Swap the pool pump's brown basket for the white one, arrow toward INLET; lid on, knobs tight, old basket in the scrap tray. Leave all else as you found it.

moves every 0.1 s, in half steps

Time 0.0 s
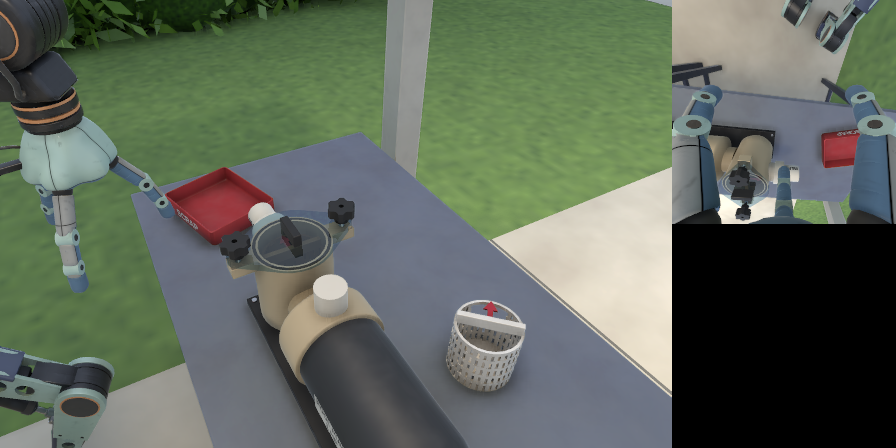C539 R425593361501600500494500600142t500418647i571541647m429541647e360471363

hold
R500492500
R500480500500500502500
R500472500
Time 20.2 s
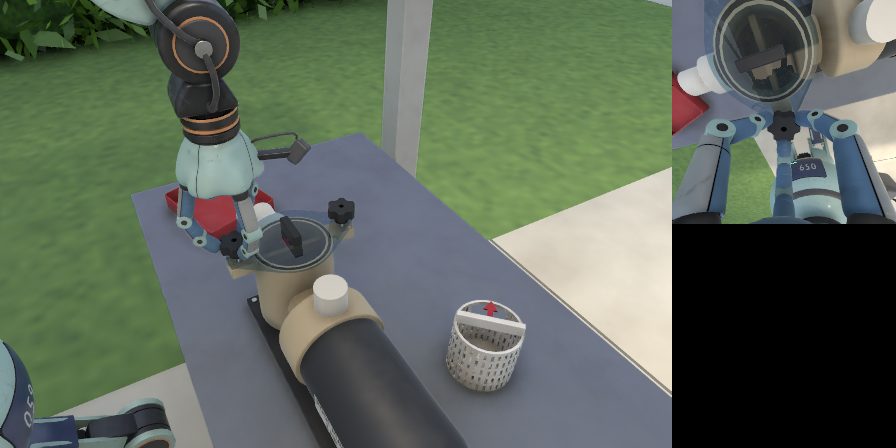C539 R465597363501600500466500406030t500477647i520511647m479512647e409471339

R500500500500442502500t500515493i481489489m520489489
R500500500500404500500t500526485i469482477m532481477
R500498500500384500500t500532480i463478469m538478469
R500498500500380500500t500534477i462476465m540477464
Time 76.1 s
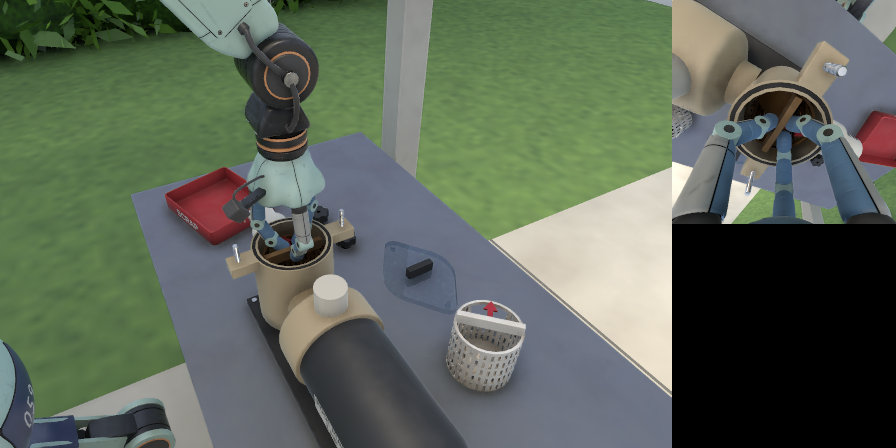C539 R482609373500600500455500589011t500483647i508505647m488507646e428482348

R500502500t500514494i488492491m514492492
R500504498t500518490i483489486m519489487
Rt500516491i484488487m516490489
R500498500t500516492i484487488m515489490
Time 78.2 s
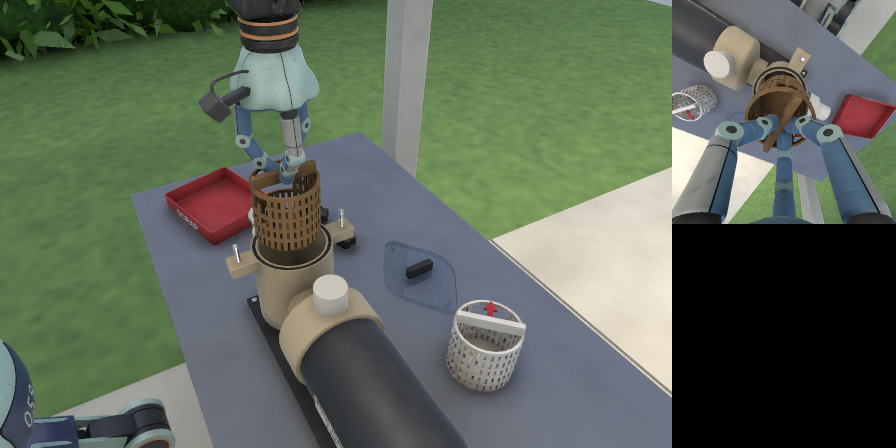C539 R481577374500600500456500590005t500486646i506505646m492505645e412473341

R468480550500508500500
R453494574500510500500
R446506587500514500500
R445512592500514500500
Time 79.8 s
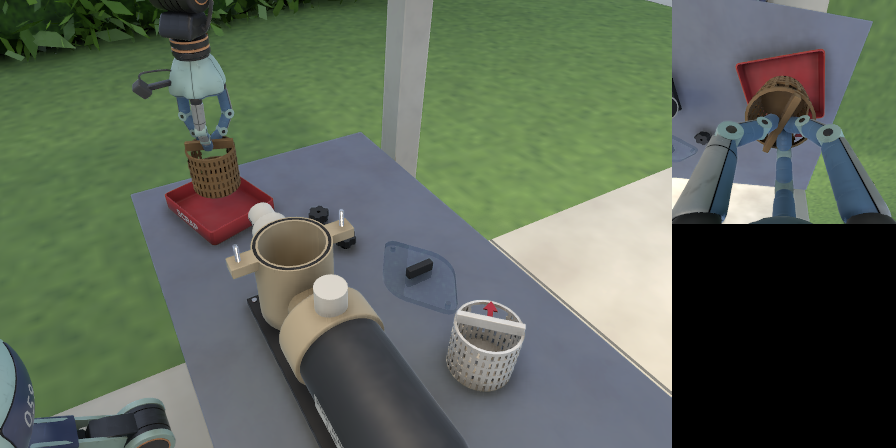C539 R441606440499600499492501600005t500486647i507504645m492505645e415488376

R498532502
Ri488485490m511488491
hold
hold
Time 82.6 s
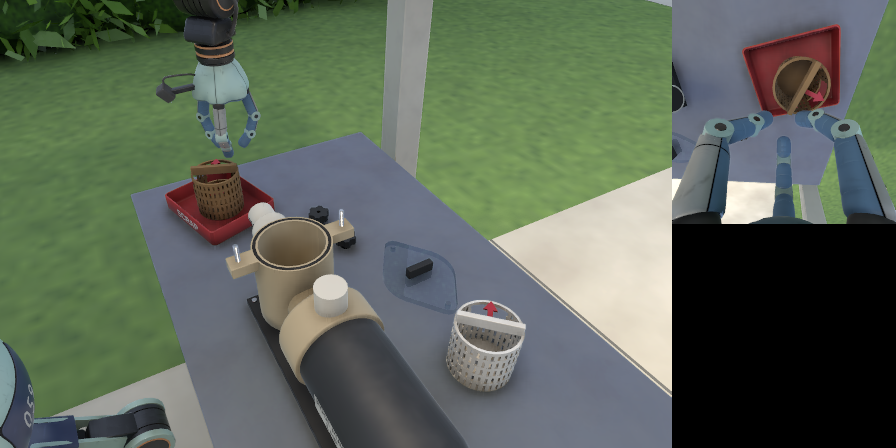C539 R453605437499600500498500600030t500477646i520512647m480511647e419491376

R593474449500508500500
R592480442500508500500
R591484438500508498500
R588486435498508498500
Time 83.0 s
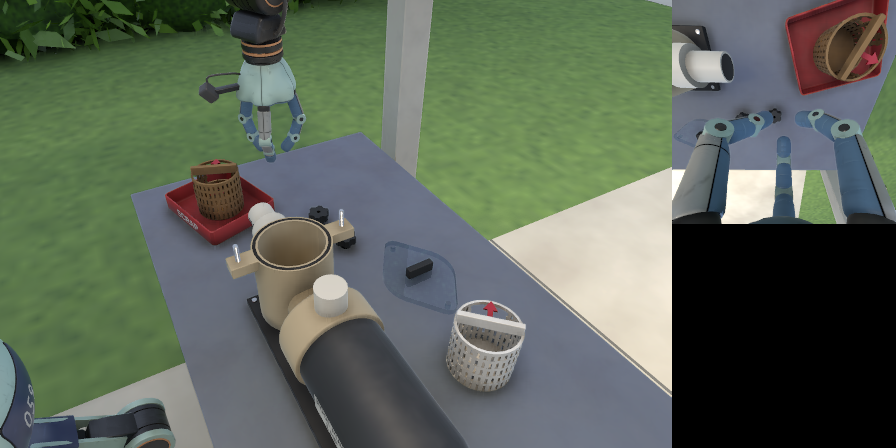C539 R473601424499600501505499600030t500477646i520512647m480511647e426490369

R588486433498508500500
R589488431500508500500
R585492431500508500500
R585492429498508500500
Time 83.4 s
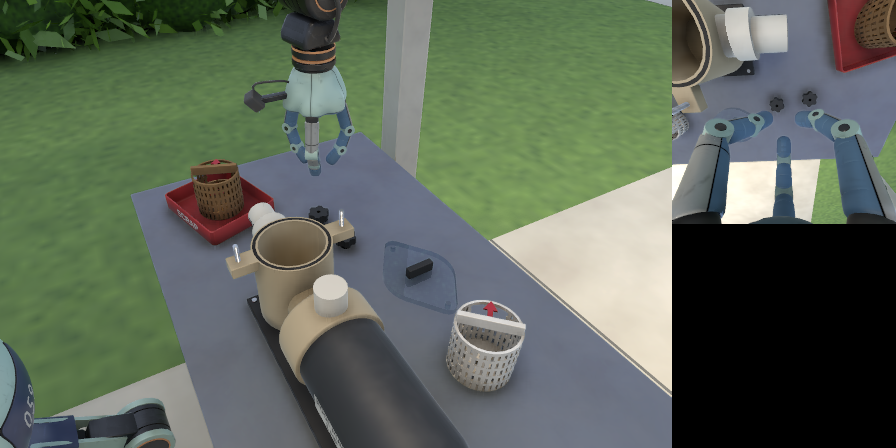C539 R492599409499600500511500599030t500477646i520512647m480511647e432491363

R585494429498508500500
R581496428500510498500
R580496425500510498500
R580496423498508500500
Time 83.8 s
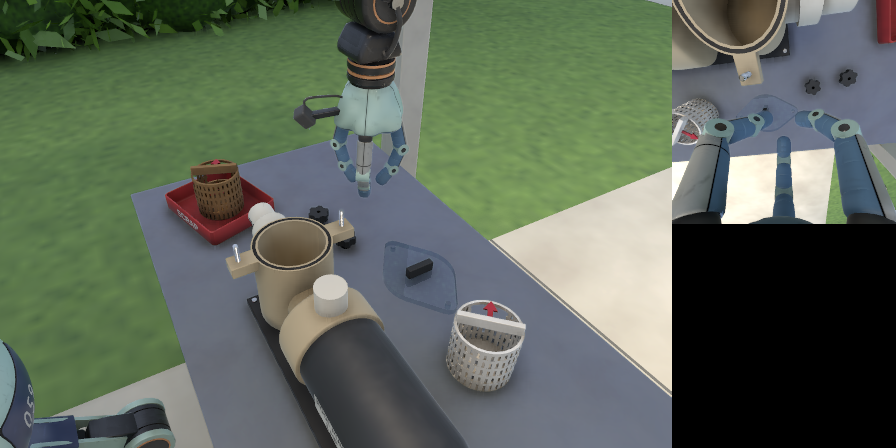C539 R511597393499600501518500598030t500477646i520512647m480511647e440495358

R581500421498508500500
R578502423500508498500
R577504421500508498500
R573506420498508500500
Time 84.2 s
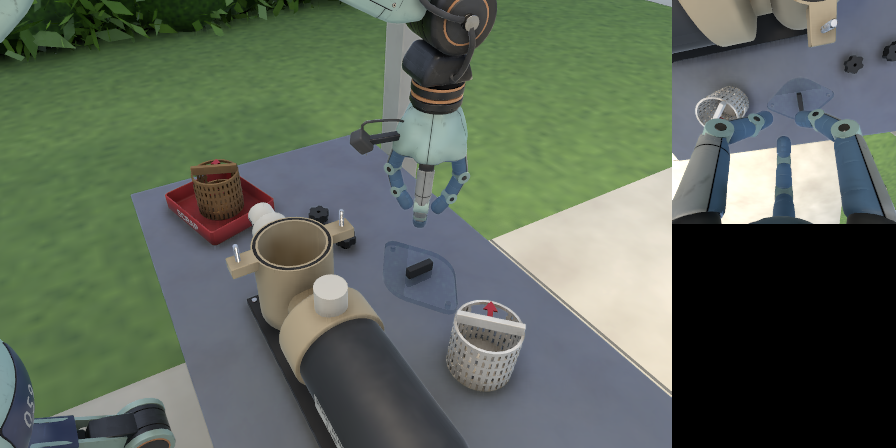C539 R528598375499600501524500597030t500477646i520512647m480511647e450502352

R572510415498508500500
R570516413500508498500
R563522416500508498500
R553534417498508500500
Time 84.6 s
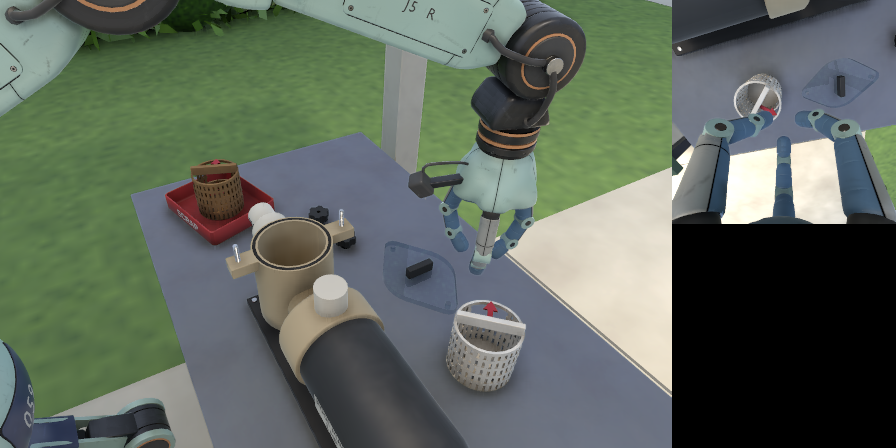C539 R543602356499600500529500596030t500477646i520512647m480511647e459512344

R539546427498508500500
R521552449500506498500
R508550475500504498500
R500532492
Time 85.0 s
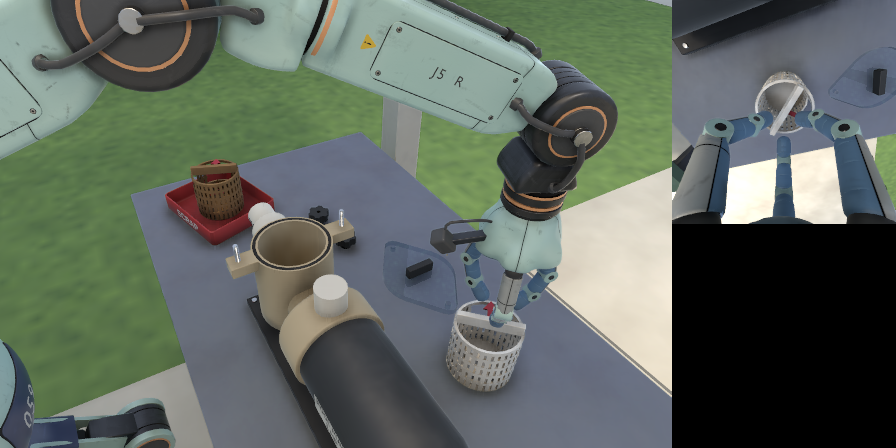C539 R546612347499600500533500594030t500477646i520512647m480511647e465521339

hold
hold
hold
R497514505500498500500t500504500i497498500m504498500
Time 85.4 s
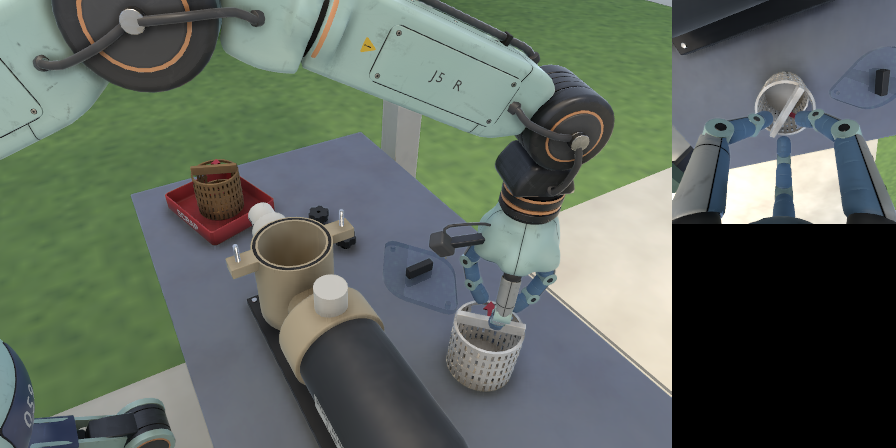C539 R546613347500600500533500594030t500477646i520512647m480511647e465521339

R494526509500494500500t500504499i495497498m506497498
R494530507500494500500t500503500i497498500m503499500
R500526502t500505498i493496497m507496497
R500516500t500499500i501500500m499500500
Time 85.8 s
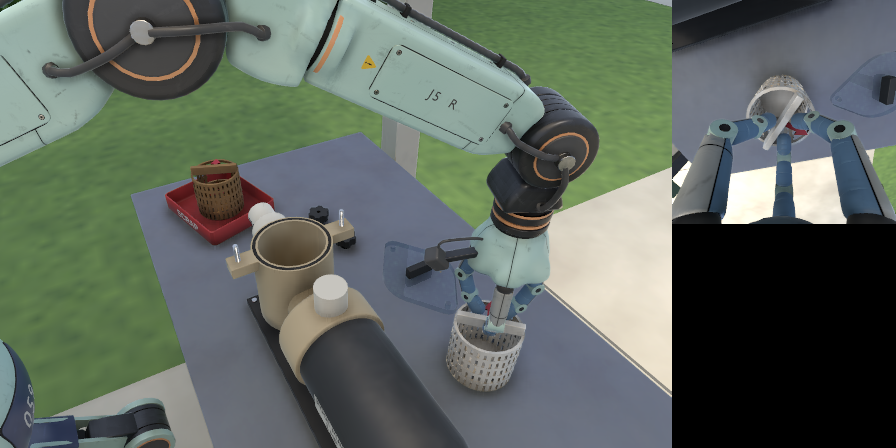C539 R546619348500600500530500595018t500482645i514508645m486508645e466523340

Rt500505498i494496497m507496497
Rt500499502i503501502m497502502
R500500500
Rt500502501i500500502m501499502
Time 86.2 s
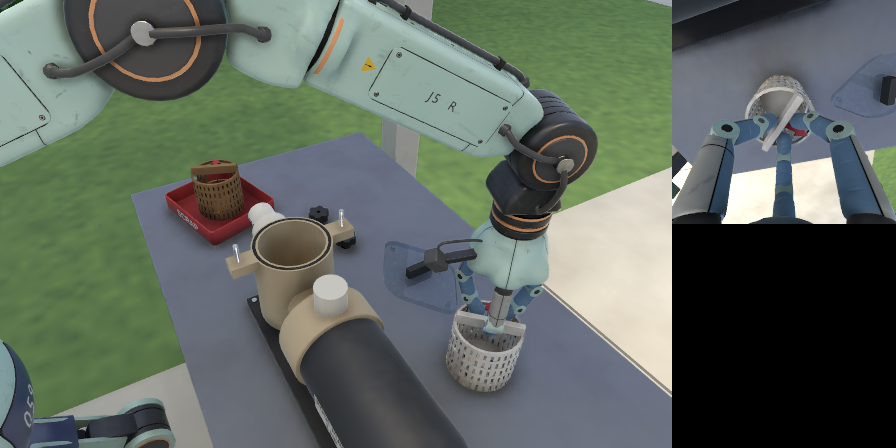C539 R545619348500600500530500595020t500482647i515509646m485509647e466523340

Rt500505500i497499501
Rt500506500i496498500m505497500
Rt500503500i495498500m505497500
Rt500499500i495497500m501500500
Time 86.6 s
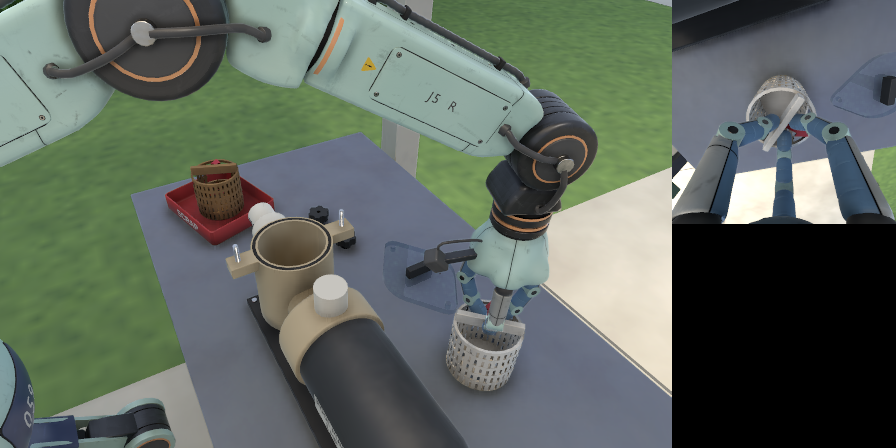C539 R546619348500600500530500595013t500486647i513508647m488507648e466523340

Ri495496499
Ri494496499m499500499
Ri494496499
Rt500506497i495496497m506496497
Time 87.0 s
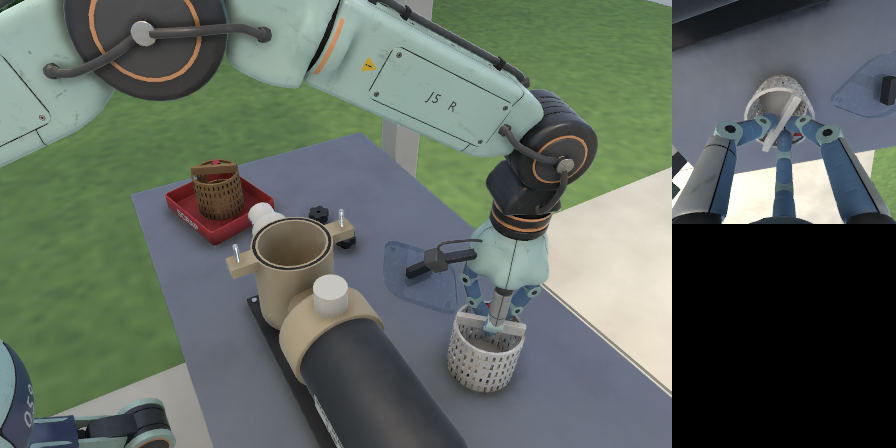C539 R545619348500600500530500595010t500483647i507505647m488507647e466523340

Rt500513494i489493492m514491492
Rt500518491i484489487m520488487
Rt500518491i484488487
hold
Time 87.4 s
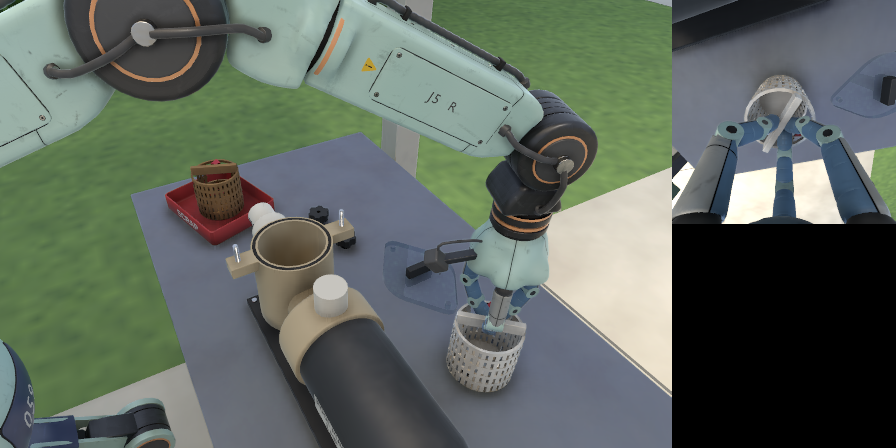C539 R546619348500600500530500595005t500486646i506505646m492506646e466523340

Rm517488488
hold
Ri484487487
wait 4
R500498500
R500484500
R500470500
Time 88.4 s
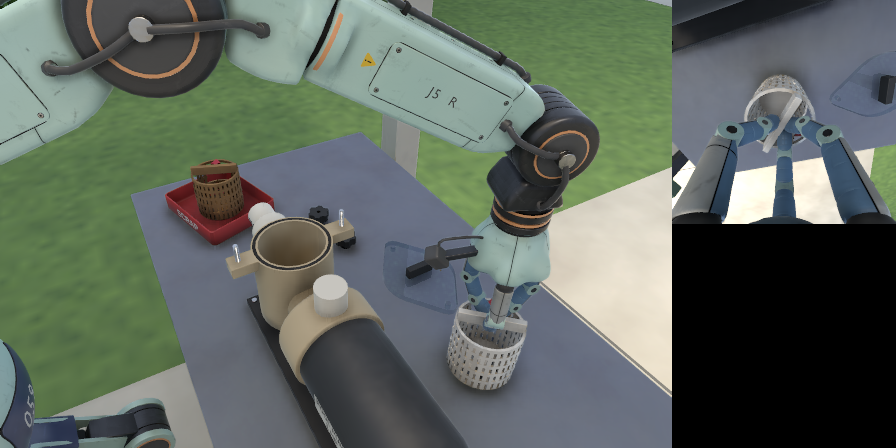C539 R546617348500600500530500595005t500486646i506505646m492506646e465522340

R500466500
R500468500t500516491i484486487m516487488
R500480500
R500492500
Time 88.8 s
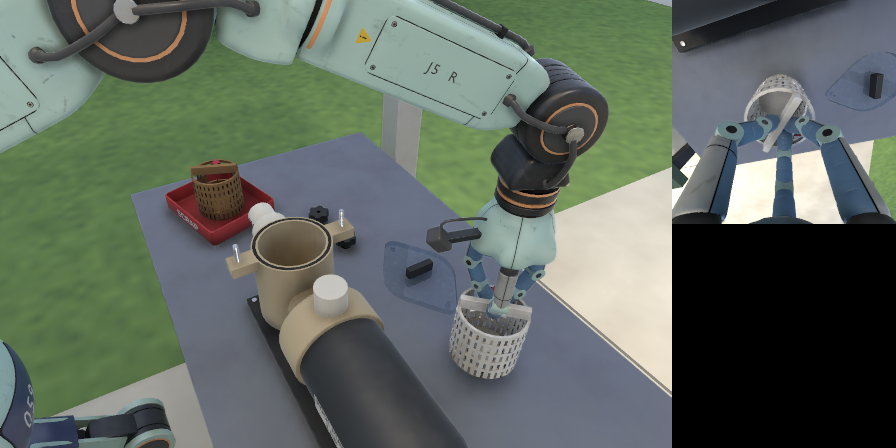C539 R546612348500600500530500595005t500486646i506505646m492505646e464519340

hold
hold
R498472500500494500500
R496442501500488500500
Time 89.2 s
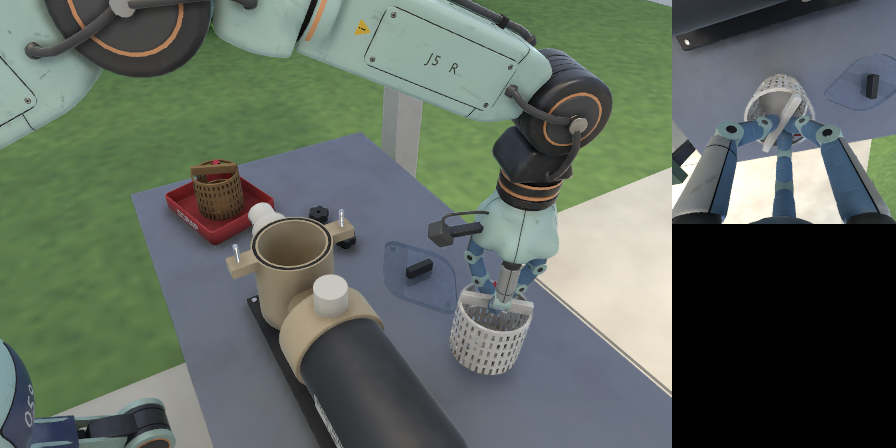C539 R546608348500600500527500596005t500486646i506505646m492505646e464518340

R485418505500482500500i485486487m516487488
R473408511500478500500
R457410517500478500500
R442416522500476500500
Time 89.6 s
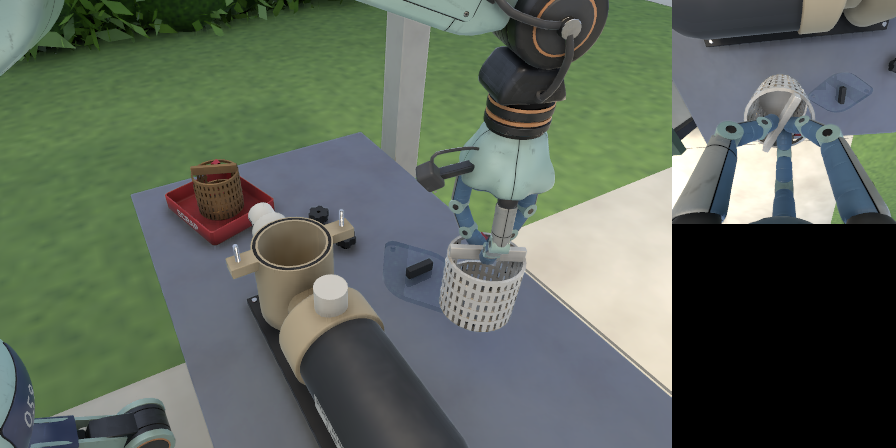C539 R538589351500600500511500599005t500485647i507504646m492505646e456506340

R429430527500476502500
R422440530502478502500
R415450533502478500500i486486487m515486488
R411456534500476500500
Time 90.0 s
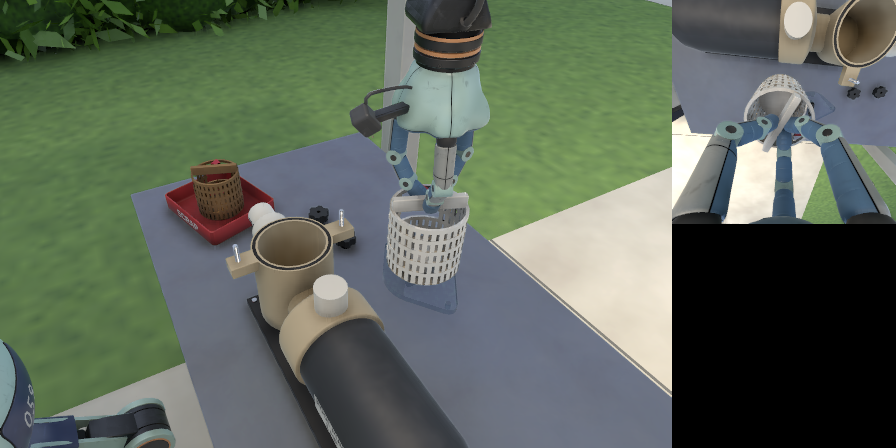C539 R521576358501600501494499600005t500485647i506504646m492505645e440489341

R408462535500476502500
R406470537500478502500
R404478536502478502500
R404484536502478502500
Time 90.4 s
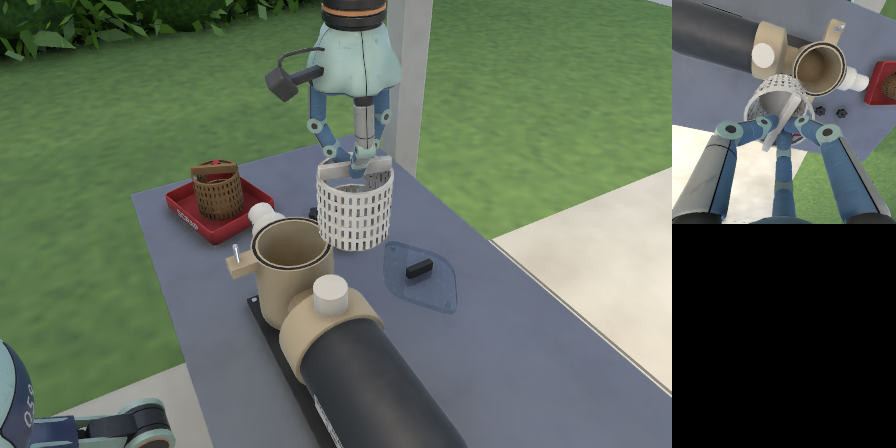C539 R500570366500600501477499597005t500485647i507504646m492504645e423478342

R406496537500478502500i487486489
R411512534500478502500
R433530526502480502500
R457542517502484502500
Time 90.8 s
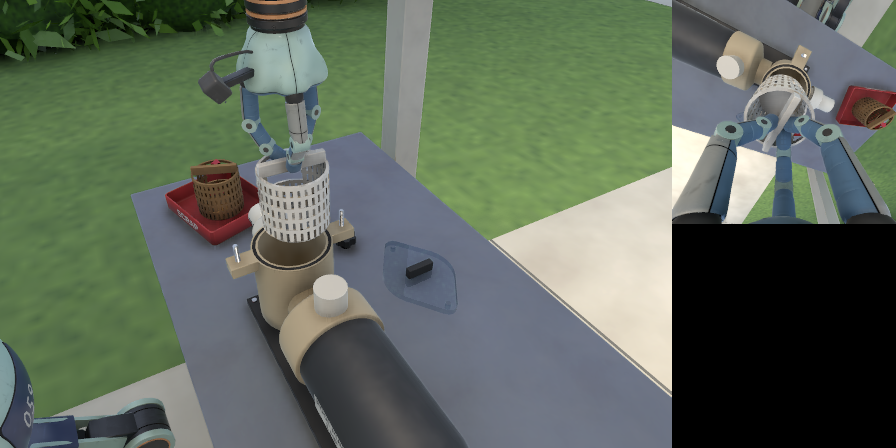C539 R483574372500600501462499592005t500485647i507504646m492504645e412472340

R480546508500490502500
R496538501500494500500t500518491m514487489
R500522500
hold
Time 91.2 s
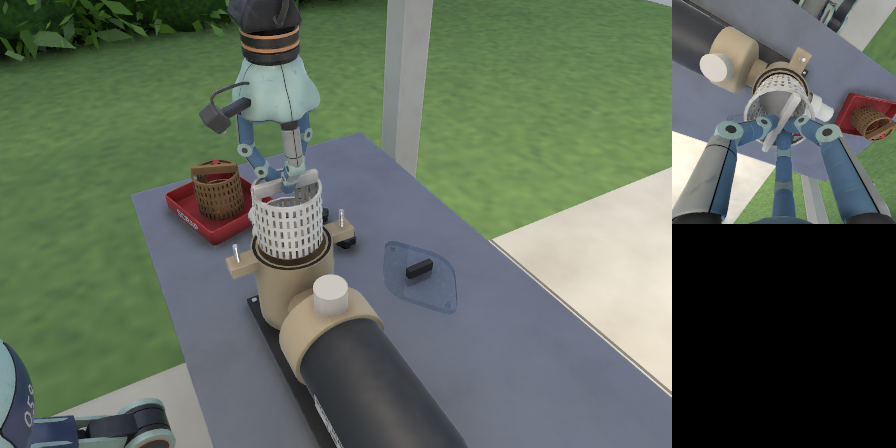C539 R481581373500600501458499591005t500485647i507504646m492504645e413473341

hold
hold
R500504500498500498500
R500510502
R500512502498500498500
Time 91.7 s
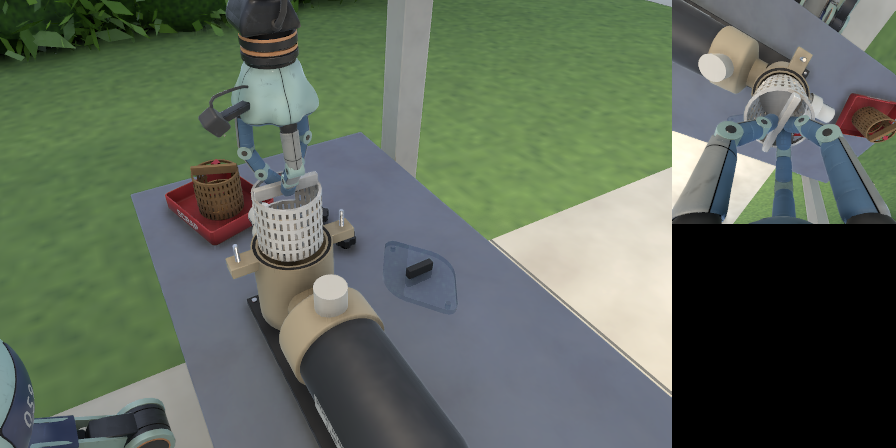C539 R481582373501600500458500591005t500485647i507504646m492504645e413473341

R500512500
Ri488486489m513486489
R500502500
hold
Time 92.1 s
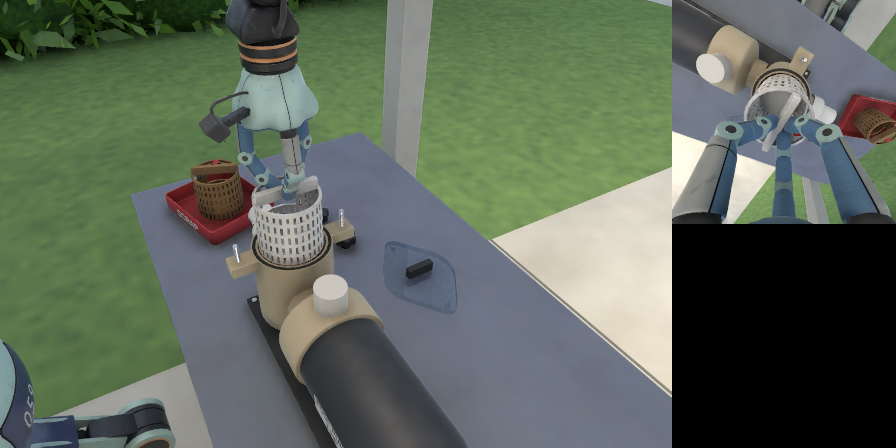C539 R481584373501600500458501591005t500485647i507503646m492504645e414473342

hold
R500522500
R502546500
R502558500
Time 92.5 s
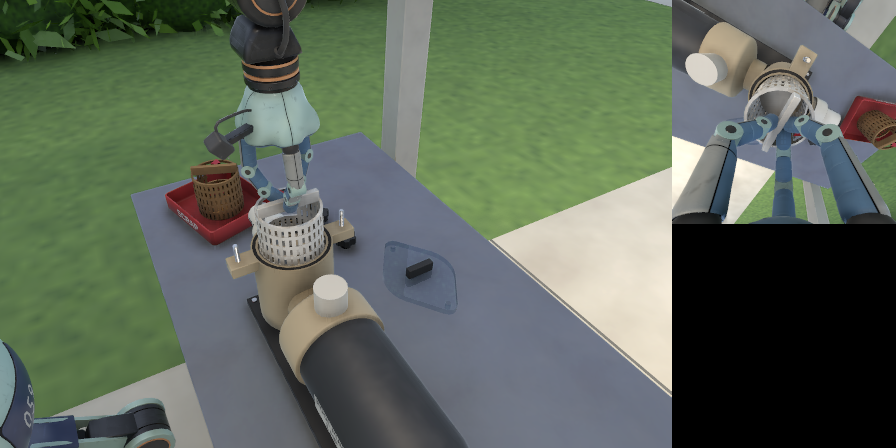C539 R481590373501600500458501591005t500485647i507503646m492504645e416475343

R500560500t501519490m512487490
R500558500
R500556500
R500550500
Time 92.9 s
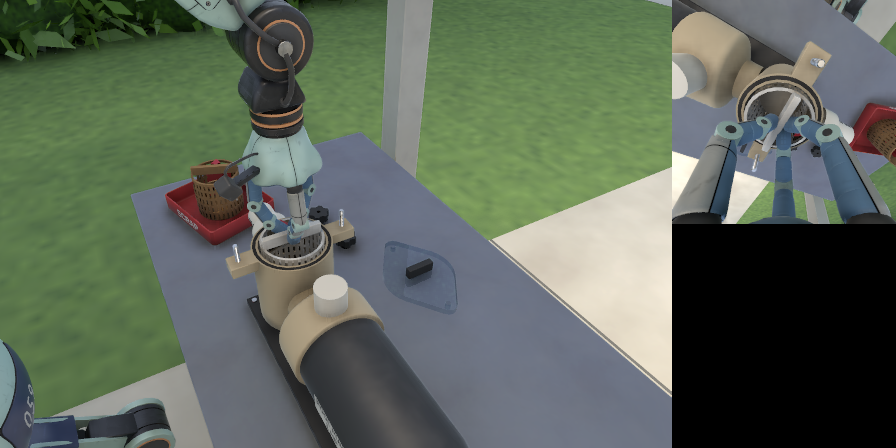C539 R481602373501600500458501591005t500485647i507503646m492504645e423479346

R500540500
R498530500
R498522500t501519490i489486490
R500512500
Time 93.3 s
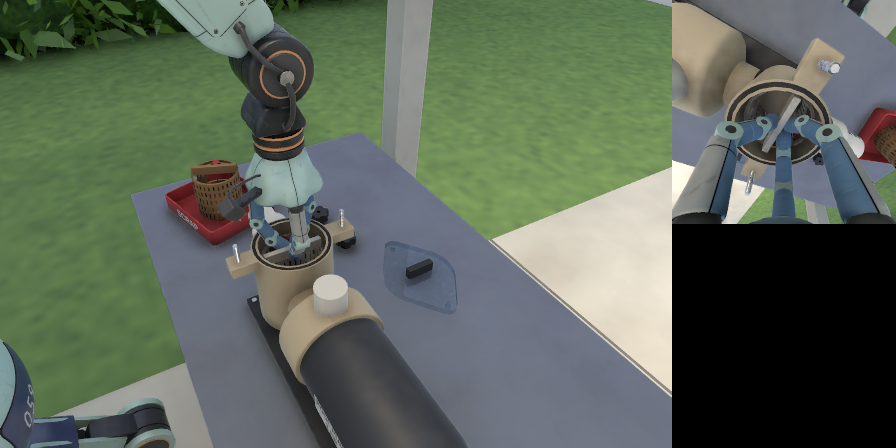C539 R481609373501600500458501591005t500485647i507503646m492504645e427481348

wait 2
R500502500t500510496i494493496m506493496
Rt500501500i499500500m501500500
Rt500498500i502501500m498501500
R500500500t500496500i504502500m496502500
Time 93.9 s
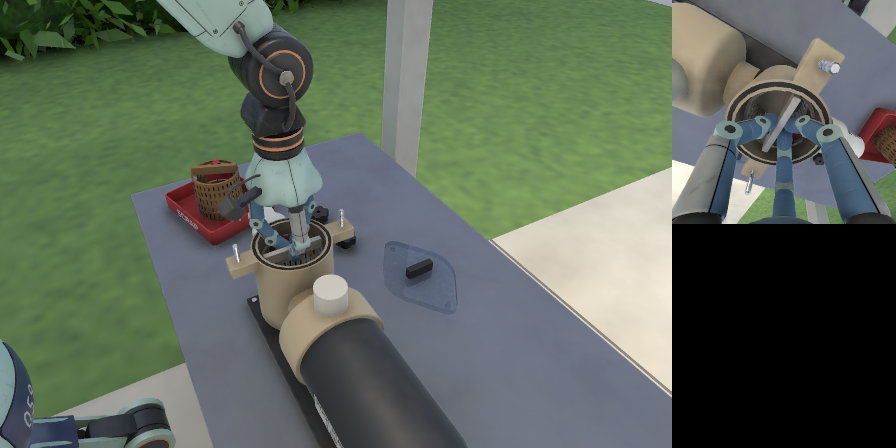C539 R481609373501600500458501591008t500483647i507505646m492505645e427481348

Rt500492499i512506500m490505500
R500498500t500491499i514507500m488506501
R500494500t500497500i509505501m492504501
R500488500t500501500
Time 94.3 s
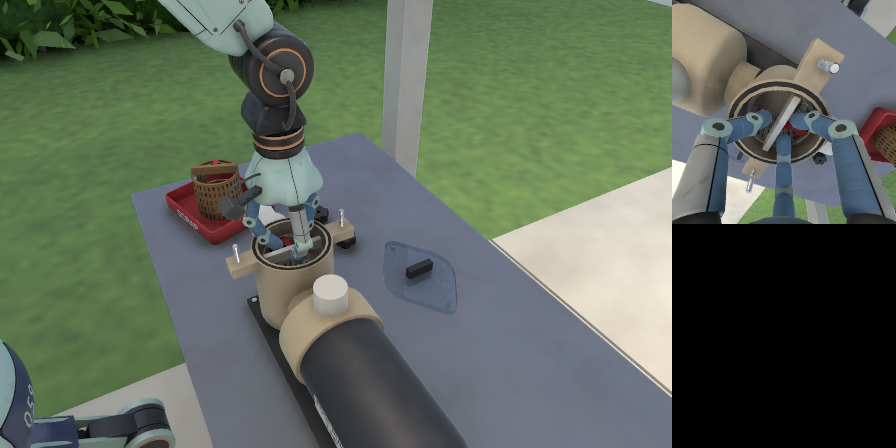C539 R481608373501600500458501591025t500475646i516509645m484509645e427481348

R500478500i505503502m496502501
R500470500
R500462500i500501500m500501500
R504456501i499500500
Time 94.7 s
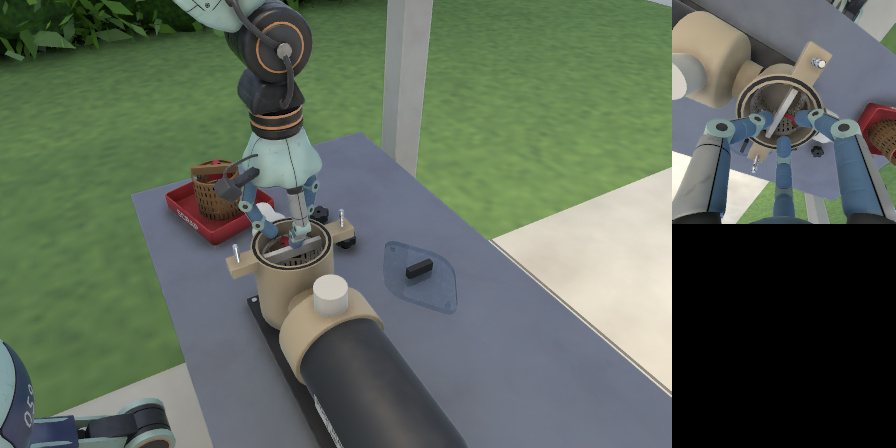C539 R481601373501600500458501591029t500478647i520512647m480511646e423479346

R526452510
R553452520
R576462529500498500500
R589474534
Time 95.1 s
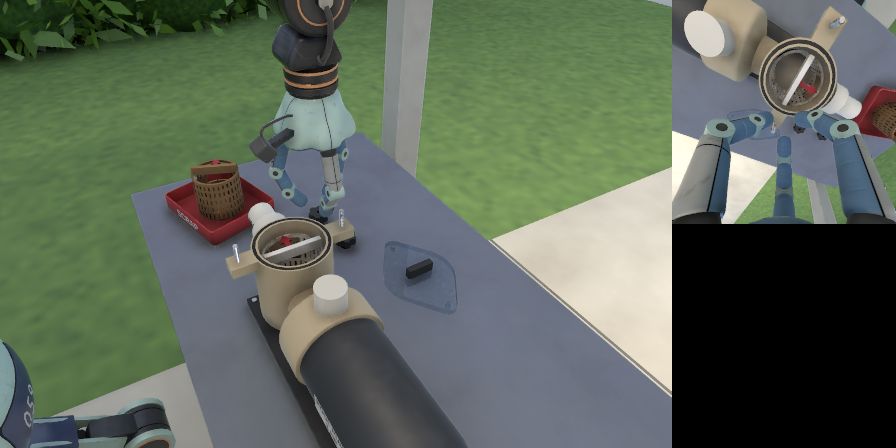C539 R494591378501600500457501590029t500478647i519511647m481511646e425480347

R595490535500498500500
R596504537
R591520534500498500500
R587534533
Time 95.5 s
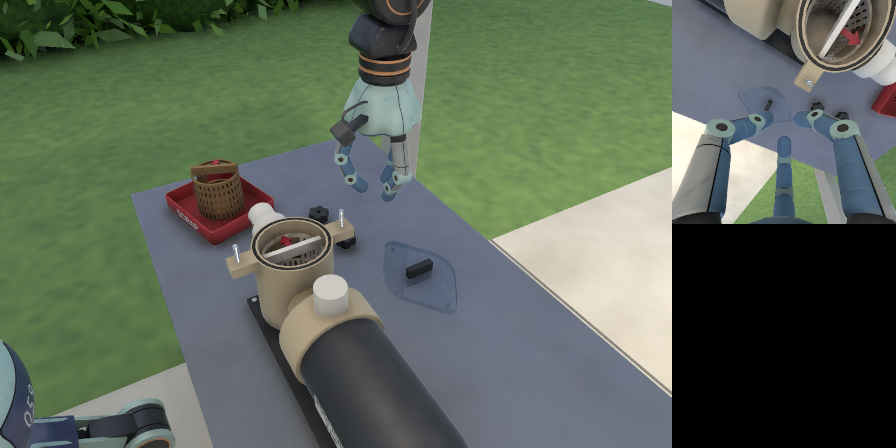C539 R514593385500600499456501590028t500478647i519511647m481511646e440492353

R579554530
R568572525
R551584519502498498500
R536594514
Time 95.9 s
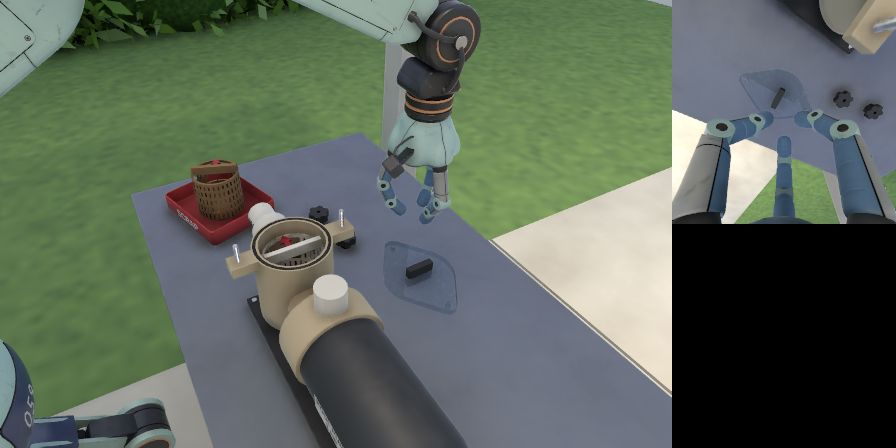C539 R528610391500600500455500589028t500478647i519511647m481511646e453510358

R521598509500498498500
R511596505
R506578501
R502558500500498500500
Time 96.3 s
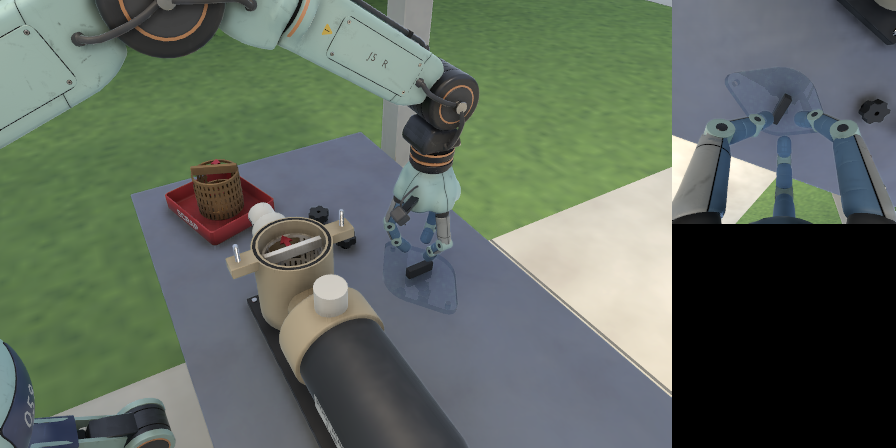C539 R530628391500600500455500589028t500478647i519511647m481511646e459523361

R500530500
R500510500
hold
hold
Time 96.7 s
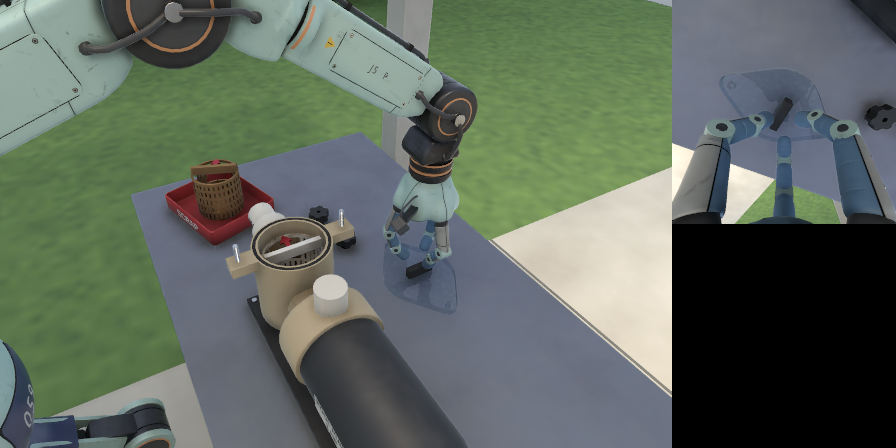C539 R530631391500600500454500589028t500478647i519511647m481511646e460525361

R500514500
R500528500500498500500
R500530500
R502524500
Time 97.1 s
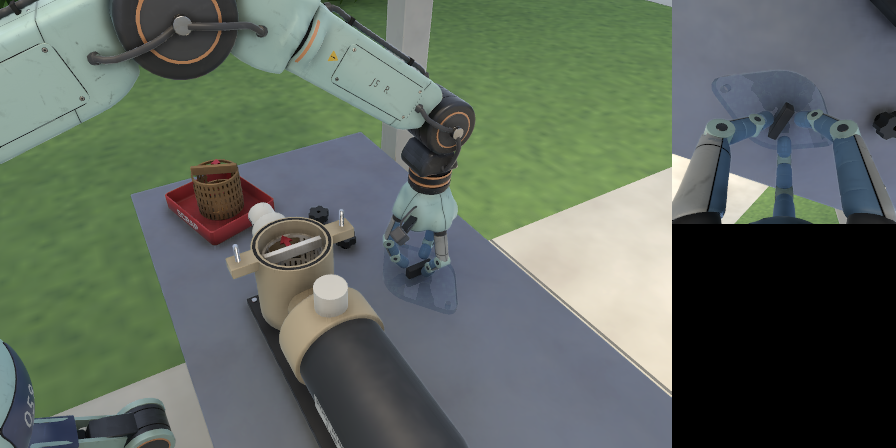C539 R530636391500600500453500588028t500478647i519511647m481511646e461528362

R500516500
hold
hold
hold
Rt500512500i490494500m509494500
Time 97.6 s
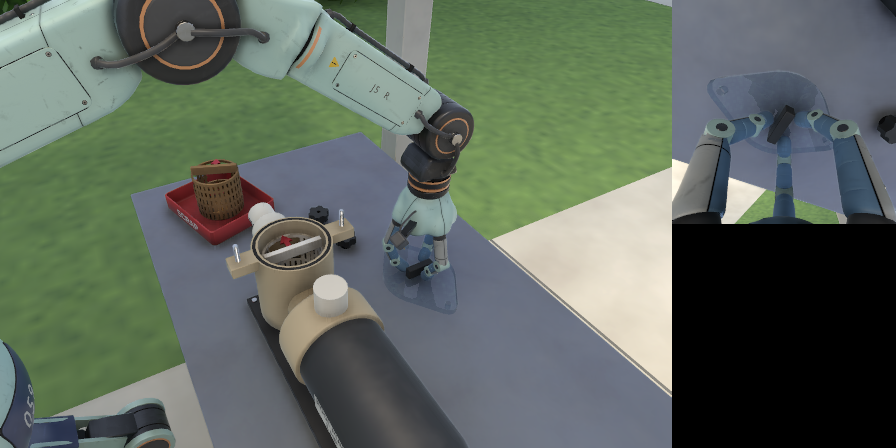C539 R530637391500600500453500588028t500478647i519511647m481511646e461529362

hold
Rt500506500i495497499m505497500
Rt500506496i492495494m508495495
Rt500515489i481487485m518488486
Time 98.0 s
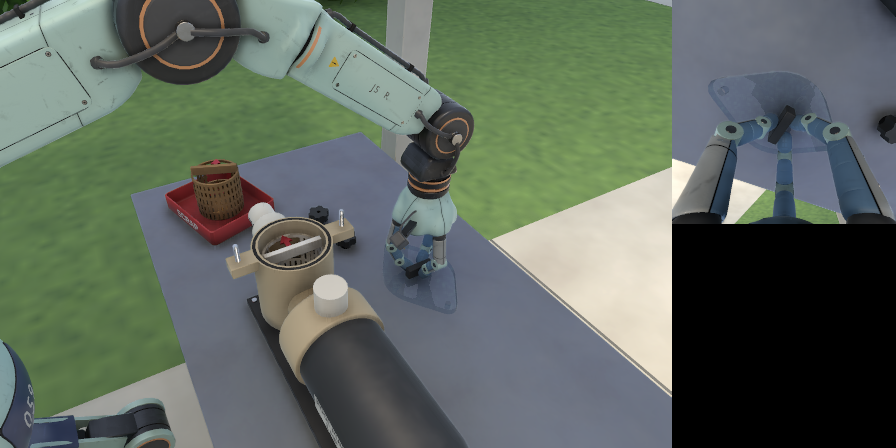C539 R530637391500600500453500588015t500484648i512508647m487509647e461529362

Rt500524483i473482477m527483477
Rt500524484i478483481m522484481
Rt500526484i482483484m518484485
hold
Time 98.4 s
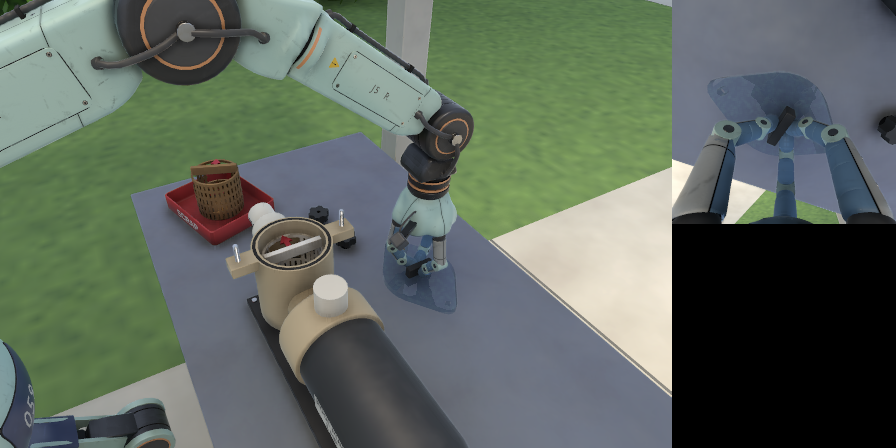C539 R530638391500600500453500588006t500485645i506507642m494507642e461529362

Rm517483485
Rt500525485i483482485m516482485
hold
hold
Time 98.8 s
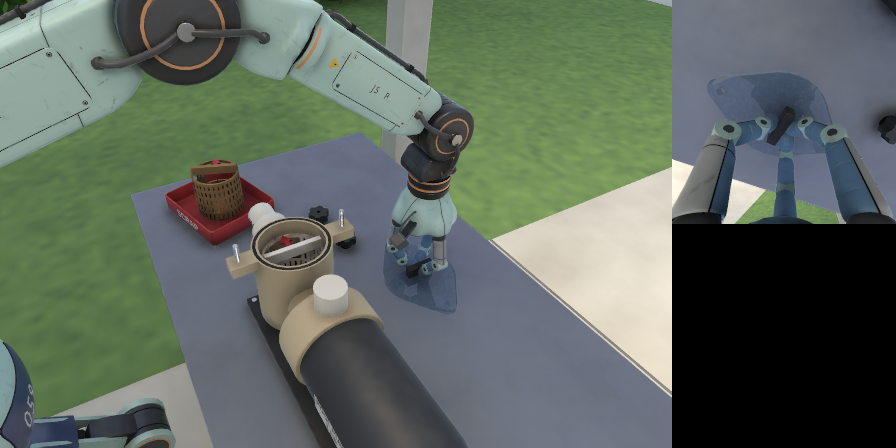C539 R530638391500600500453500588006t500485646i505507643m494507642e461529362

Ri484481485m516482485
R500492500
R500480500
R500470500t500526484i485481485m515482486
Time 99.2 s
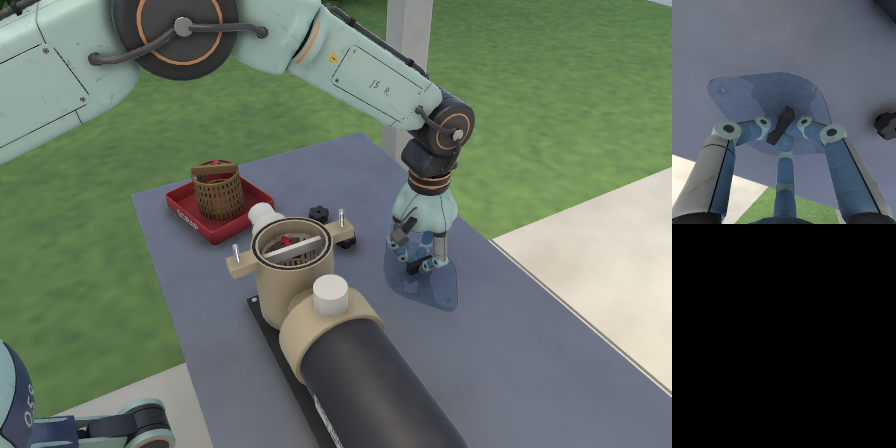C539 R530635391500600500453500588006t500485646i505506643m494506643e461528362

R500470500
R500476500i486480486m514481486
R500486500
hold
